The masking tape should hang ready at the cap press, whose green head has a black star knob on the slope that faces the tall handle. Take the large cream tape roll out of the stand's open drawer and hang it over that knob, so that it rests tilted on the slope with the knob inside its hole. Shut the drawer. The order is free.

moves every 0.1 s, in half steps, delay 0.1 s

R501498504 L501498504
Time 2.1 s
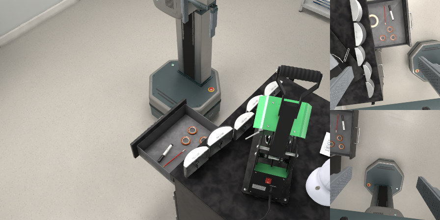C552 R424725614500600500430500571128e423699688 L521735533500600500430500571128e563702598

hold
L503502503
L509510499
L515522494501498498500
L522534492503496497500e520524479
R501500504 L527546488503496497500e527532471
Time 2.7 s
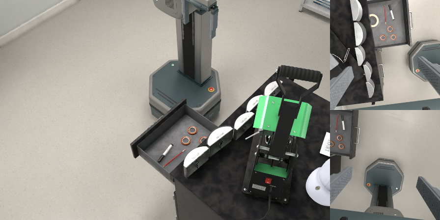C552 R424725614500600500430500571128e423699688 L523737532500600500429500571128e565704597

L532558485503494497500e537542466
L537570483503494497500e541548465
L542580482504494495500e546556463
L544590483504494495500e551564460
L544598483504494495500e556572458
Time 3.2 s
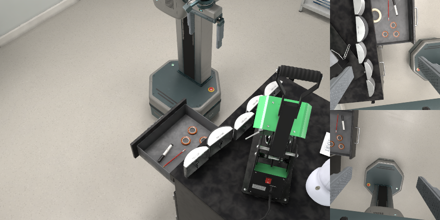C552 R424725614500600500430500571128e423699688 L529750528503600503427500568128e574713591

L542606482e559582456
L542614482501496496500e562590460
L537620485499494497500e562600460
L532622487497490501500e563608462
L522624491496488505500e564616466
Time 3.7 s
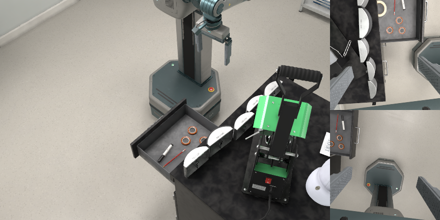C552 R424725613500600500430500571128e423699688 L537772524506600505424501565128e587730584

L515624494496484507500e561622470
L505624497494478511500e558628473
L497620501494474513500e552632477
L490616505494472517500e551638485
L484612509494470519500e544638489
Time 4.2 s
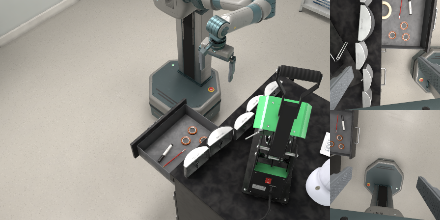C552 R424725614500600500430500571128e423699688 L539797522500600501416499555128e598755579

L479606512493468521500e541640497
L475598513492468523500e534638501
L472590516492468523500
L469582517494468525500
L466574518494468525500
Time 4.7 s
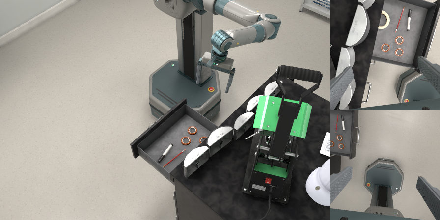C552 R424725614500600500430500571128e423699688 L535817524486599495407489536128e605783579

L466566518496468526500e513622519
L468558519496468524500e509610522
L468550519496470524500
L471542518496472524500
L473534516497474522500
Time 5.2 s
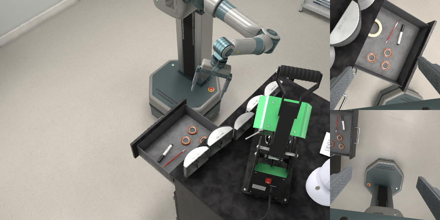C552 R424725614500600500430500571128e423699688 L529830527471595487405473516128e607805584

L476528515497476520500
L480522515498480518500
L483518513499482515500
L485514512500486513500
L489508509499488510500
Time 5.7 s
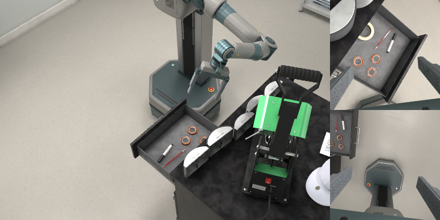C552 R424725614500600500430500571128e423699688 L524835529462590481408462502128e607818588

L493504508e493530508
hold
hold
hold
hold
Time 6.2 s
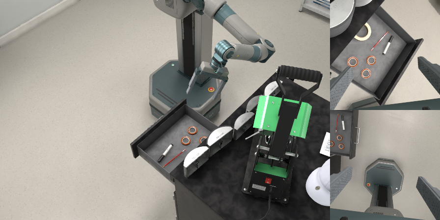C552 R424725614500600500430500571128e423699688 L523836530460589479409458499128e606822589

hold
hold
L499496504
L500494506
hold
L501496504
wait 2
L496506499498498499500
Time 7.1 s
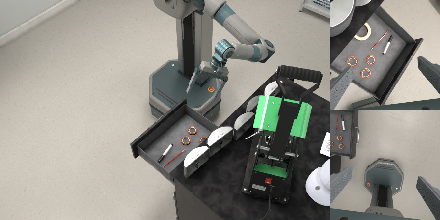C552 R424725614500600500430500571128e423699688 L523836530460589479409458499128e606822589

L492518497494498498500
L486538491489496494500
L480558485484496491500
L472582478477494488500
L465600472472494484500
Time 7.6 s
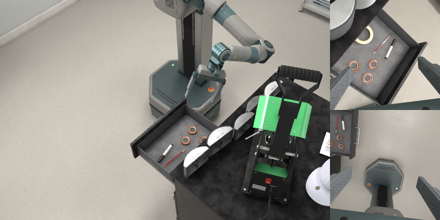C552 R424725614500600500430500571128e423699688 L520844528464589472407462499128e606824590

L461616466468492483500
L457622465464492482500
L456626462462490481500
L453626463462492481500
L453626463462492481500
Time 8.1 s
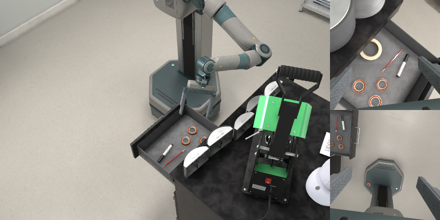C552 R424725614500600500430500571128e423699688 L513869520478584450403475501128e602832590

L453626463462492481500
L453626463462492481500
L454626466462490481500
L460626470464492482500
L466626474466492482500e418600542
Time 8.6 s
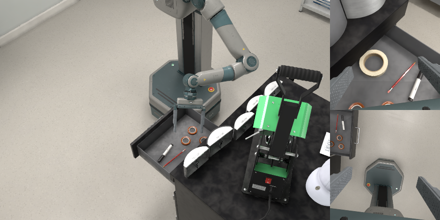C552 R424725614500600500430500571128e423699688 L504894512491572431401487499128e587853595

L478626478468492483500e426588545
L487624483472492484500e434578546
L493614489475494485500e443566544
L500598494480496489500
L503574499484498492500
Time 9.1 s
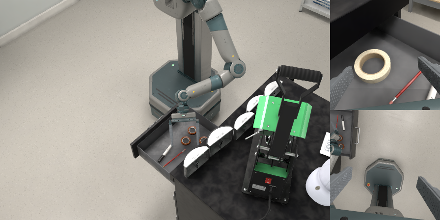C552 R424725614500600500430500571128e423699688 L501917509502558419400497496128e574867603

L503550499489498494500
L502528501
hold
hold
hold
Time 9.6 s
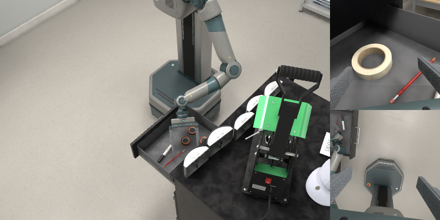C552 R424725614500600500430500571128e423699688 L501924508504555416400500495128e571871606

hold
hold
hold
hold
L502498501
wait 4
L502502494
L506510487
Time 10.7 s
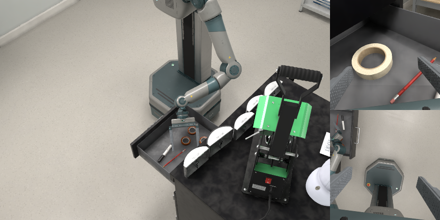C552 R424725614500600500430500571128e423699688 L502925508504555416400500495128e571871606

L513522473
L522534461
L528544446
L531550439
L532546437e476492477
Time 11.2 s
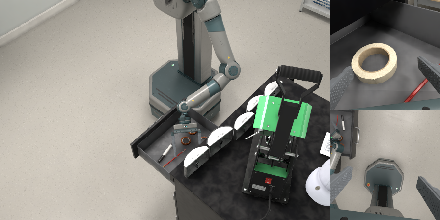C552 R424725614500600500430500571128e423699688 L506932500504555416400500495128e569870604

L530540442e477490475
L527528450
L522522459
L516512470
L511504480
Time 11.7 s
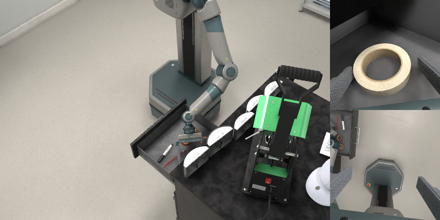C552 R424725613500600500430500571128e423699688 L511938489504555416400500495128e565869600

hold
L505498497
hold
hold
L499498502500500500465
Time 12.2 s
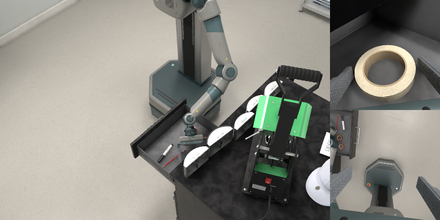C552 R424725614500600500430500571128e423699688 L512939488504555416400500495128e565869600

hold
hold
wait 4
L496492507
L489486513
L477472524
